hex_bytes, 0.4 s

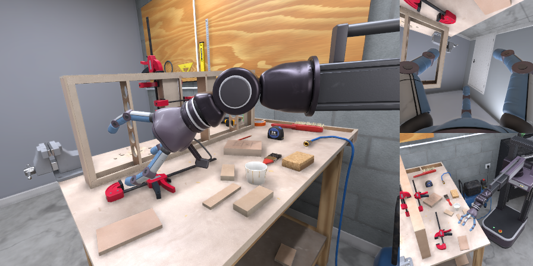R -146 138 382, -83 48 27, -44 -28 -85, 110, tips 0 -64 147, 54 32 147, -54 31 147. Camera 330, -2 27 96, 100 7 0

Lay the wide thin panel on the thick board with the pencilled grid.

84C7E78307F27D6800387800800800800800800800800800
